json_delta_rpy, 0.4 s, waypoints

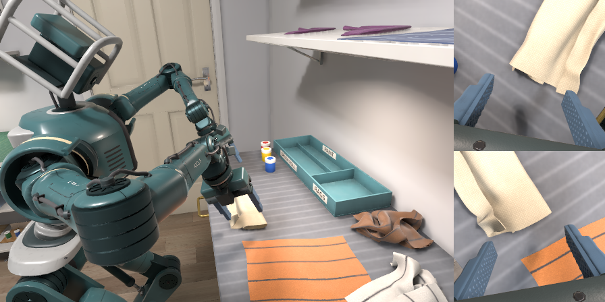R 437 -160 70, 41 16 -90, 89 -31 35, 77. L 437 107 71, 40 -16 -90, -89 -31 -34, 77. Base. Camera 345 -774 498, 9 92 -39, 99 -13 -7

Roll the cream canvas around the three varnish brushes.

{"right": {"position": {"x": 11.4, "y": -1.0, "z": 0.8}, "rotation": {"roll": -5.2, "pitch": -0.2, "yaw": 16.0}, "grip": 0.72}, "left": {"position": {"x": 9.0, "y": 1.5, "z": 0.7}, "rotation": {"roll": 5.7, "pitch": -0.5, "yaw": -16.1}, "grip": 0.72}, "base": {"forward": 0.0, "left": 0.1, "turn_left": 0.0}}
